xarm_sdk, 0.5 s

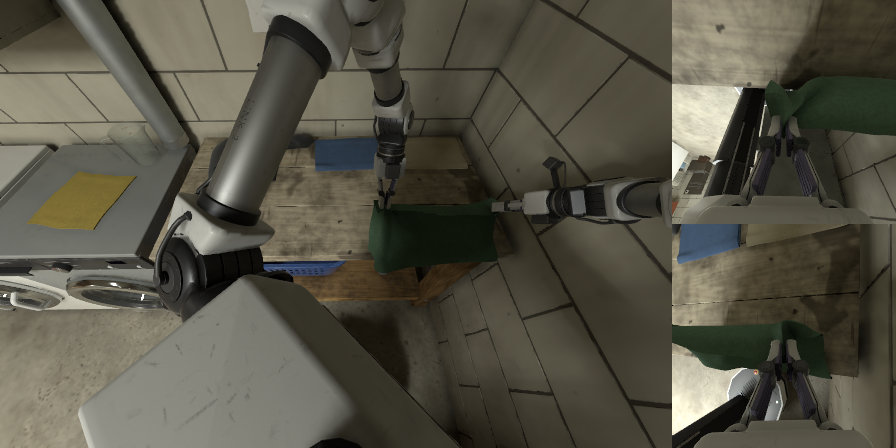R 697 -6 1037, 17 56 -81, 74 -61 -27, 5. L 489 233 1038, -26 -27 -93, 71 -70 0, 4. Camera 106 49 1550, 39 38 -84, 70 -72 0
right.set_servo_cartesian([697.3, -5.9, 1037.5, -161.8, -31.5, 40.6])
right.set_gripper_position(41)
left.set_servo_cartesian([488.6, 233.2, 1038.4, 179.9, 21.9, 45.5])
left.set_gripper_position(38)

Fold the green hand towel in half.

right.set_servo_cartesian([764.2, 62.1, 977.9, -160.4, -41.9, 38.2])
right.set_gripper_position(36)
left.set_servo_cartesian([555.5, 301.1, 981.6, 180.1, 10.7, 45.8])
left.set_gripper_position(24)
